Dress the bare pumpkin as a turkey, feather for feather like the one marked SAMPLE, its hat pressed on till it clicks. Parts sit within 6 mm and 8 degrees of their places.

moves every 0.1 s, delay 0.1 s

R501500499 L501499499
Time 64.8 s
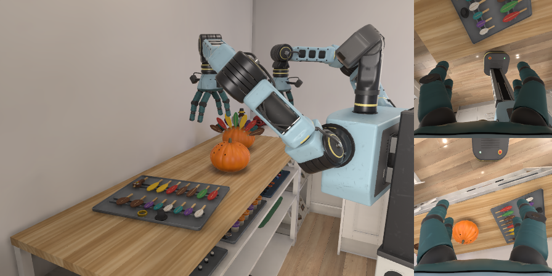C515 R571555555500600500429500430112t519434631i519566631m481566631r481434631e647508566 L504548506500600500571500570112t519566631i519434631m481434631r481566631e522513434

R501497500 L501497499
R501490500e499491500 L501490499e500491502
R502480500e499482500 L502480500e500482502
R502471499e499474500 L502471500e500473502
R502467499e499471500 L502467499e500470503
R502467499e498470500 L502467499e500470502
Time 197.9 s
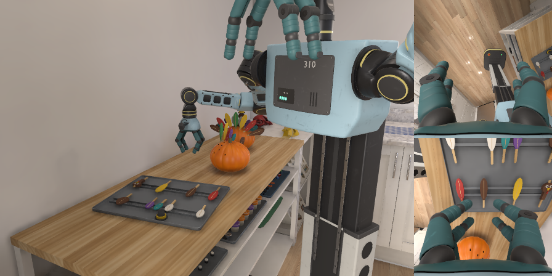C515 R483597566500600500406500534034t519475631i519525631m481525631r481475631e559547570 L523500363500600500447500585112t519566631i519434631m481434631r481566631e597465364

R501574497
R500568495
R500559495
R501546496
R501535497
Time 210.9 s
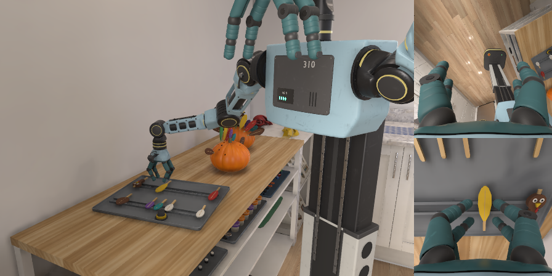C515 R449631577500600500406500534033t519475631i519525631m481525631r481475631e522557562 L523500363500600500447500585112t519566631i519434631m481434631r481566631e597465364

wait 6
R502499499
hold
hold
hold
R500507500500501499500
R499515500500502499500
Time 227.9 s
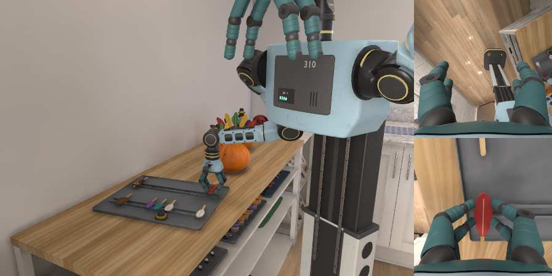C515 R506636556501600500406500534023t518481630i519521631m481520631r481480630e578565537 L523500363500600500447500585112t519566631i519434631m481434631r481566631e597465364

R495476522495508510500
R494465539491513517500
R495459554488516523500e510492501
R498456565488518530500
R500454571490519535500
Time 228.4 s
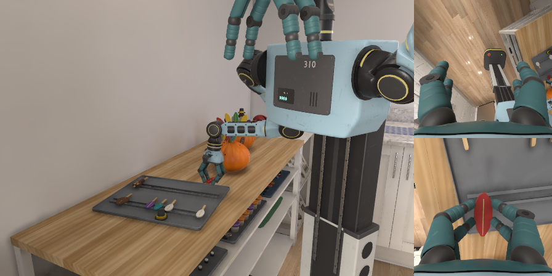C515 R504627565486599493411491545023t518481630i519521631m481520631r481480630e580562538 L523500363500600500447500585112t519566631i519434631m481434631r481566631e597465364

R504453574493519540500
R508452574497519544500
R511454571500520547500
R512456568503521548500
R512461562506523548500
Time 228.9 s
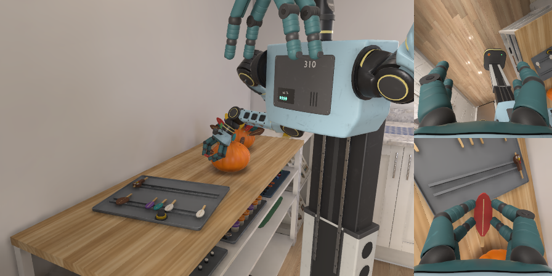C515 R503609592438578492438457566023t518481630i519521631m481520631r481480630e583561536 L523500363500600500447500585112t519566631i519434631m481434631r481566631e597465364

R510467557508525547500t500518493i500469485
R508475549510527543500
R505483542510528539500
R502493534510528532500
R498501527509525527500
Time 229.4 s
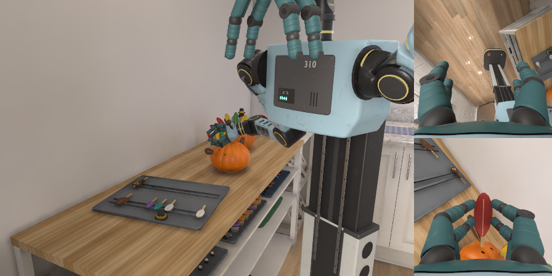C515 R506595615407528522496430571023t519481630i519521631m481520631r481480630e574570529 L523500363500600500447500585112t519566631i519434631m481434631r481566631e597465364

R495508522507520520500
R494512518505515514500
R495510513
R497507507
hold
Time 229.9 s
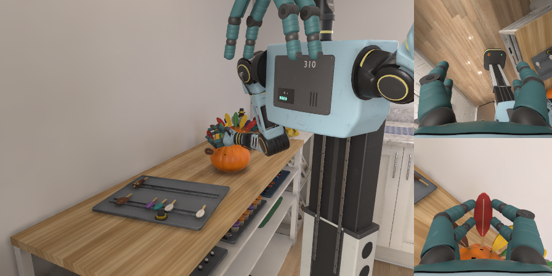C515 R504596624411500546532428561023t519481630i519521631m481520631r481480630e560577525 L523500363500600500447500585112t519566631i519434631m481434631r481566631e597465364

hold
hold
hold
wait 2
R502502501
R504503502
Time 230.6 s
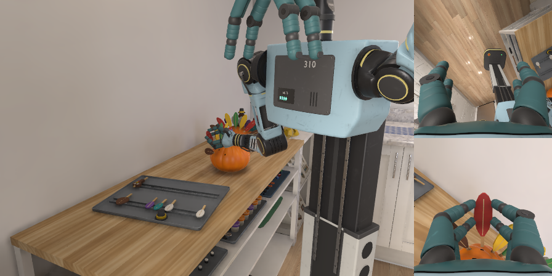C515 R504597625412499548534428560023t519481630i519521631m481520631r481480630e559577525 L523500363500600500447500585112t519566631i519434631m481434631r481566631e597465364

R505504503
R504505504
R503505505i500469484r500530486
R503506505
R503505505
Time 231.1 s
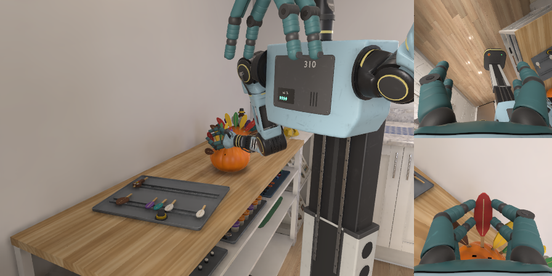C515 R505598626412499548534428560023t519481630i519521631m481520631r481480630e559577527 L523500363500600500447500585112t519566631i519434631m481434631r481566631e597465364

R503506505
R504505505
R504506505
R504505505
R504506505
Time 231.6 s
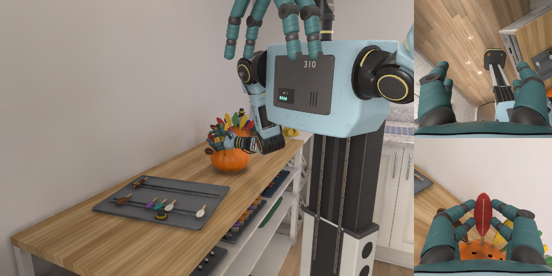C515 R506600628412499548534428560023t519481630i519520630m481520631r481480630e558576529 L523500363500600500447500585112t519566631i519434631m481434631r481566631e597465364

R503506505
R503506505
R503506506
R504505505
R503504504
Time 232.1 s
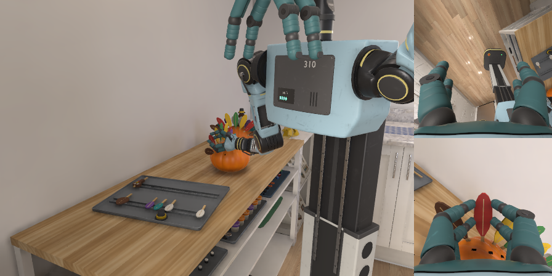C515 R507603630412498548534428560023t519481630i519520630m481520631r481480630e557576532 L523500363500600500447500585112t519566631i519434631m481434631r481566631e597465364

hold
hold
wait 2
Rt500510497i500482493m500482494r500518494
Rt500501500i500498500m500498500r500502500
Rt500498500i500502500m500502500r500498500
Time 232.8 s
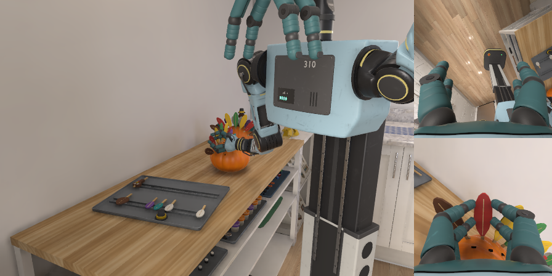C515 R507604631412499548534428560023t519481630i519521630m481520631r481479631e557575534 L523500363500600500447500585112t519566631i519434631m481434631r481566631e597465364

R501500500t500498500i500502500m500502500r500498500
hold
hold
R502500500
R504500499
R507500497
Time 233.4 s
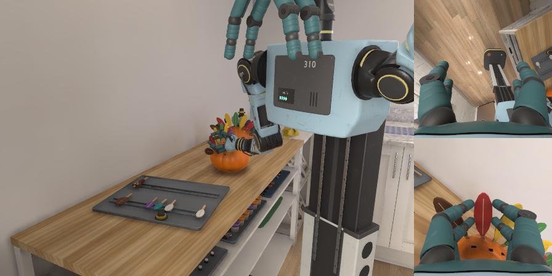C515 R507604631412499548534428560029t519478631i519523631m481523631r481477631e557575534 L523500363500600500447500585112t519566631i519434631m481434631r481566631e597465364

R511500494
R514498486498497498500
R516495471494490494500r500501500
R510493455490482488500t500499500r500500499
R497492442485473482500m500501500r500499500
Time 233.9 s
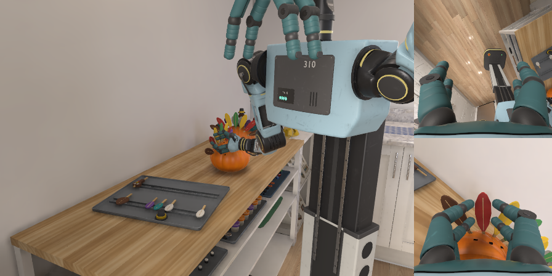C515 R511603627411502545531428563029t519478631i519523631m481523631r481477631e561575530 L523500363500600500447500585112t519566631i519434631m481434631r481566631e597465364

R481493436483466476500t500498500i500501500r500499500
R467496436483463470500
R456500438485463466500
R448505439488464462500
R442508440492466459500
